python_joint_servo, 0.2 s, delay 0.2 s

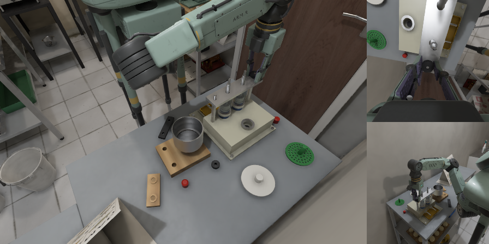R joints 36 120 -61 114 130 -100 164, 521 196 191, 0 0 -100, -97 -25 0, 26. Torso joints 596. Base. Camera 868 -249 609, -56 27 -78, 50 86 -6
arm.servo_j([0.634, 2.097, -1.066, 1.984, 2.264, -1.749, 2.869])
arm.gripper.move(0.026)
torso.move(0.596)
base.move(0.000, 0.000, 0.000)

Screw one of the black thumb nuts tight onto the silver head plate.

arm.servo_j([0.549, 1.975, -1.010, 1.983, 2.192, -1.869, 2.421])
arm.gripper.move(0.033)
